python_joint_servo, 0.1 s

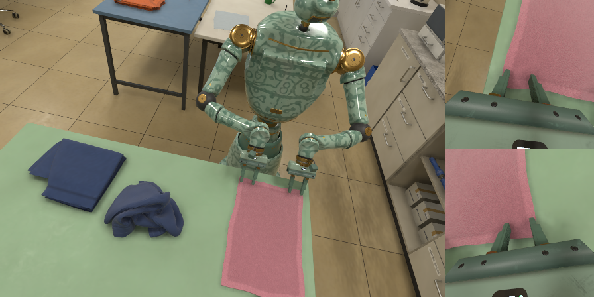R joints 50 23 -67 99 45 -98 95, 536 -88 822, 57 -2 -82, 0 -100 2, 40. L joints 48 28 -66 102 45 -95 92, 535 122 820, 57 1 -82, -1 -100 -2, 40. Torso joints 320. Base. Camera 1242 -218 1756, -68 0 -74, -16 98 14
right.servo_j([0.864, 0.396, -1.172, 1.729, 0.788, -1.716, 1.663])
right.gripper.move(0.040)
left.servo_j([0.839, 0.495, -1.146, 1.783, 0.783, -1.650, 1.606])
left.gripper.move(0.040)
torso.move(0.320)
base.move(0.000, 0.000, 0.000)

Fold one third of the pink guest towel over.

right.servo_j([0.861, 0.393, -1.178, 1.711, 0.773, -1.693, 1.654])
left.servo_j([0.835, 0.493, -1.151, 1.766, 0.769, -1.627, 1.597])
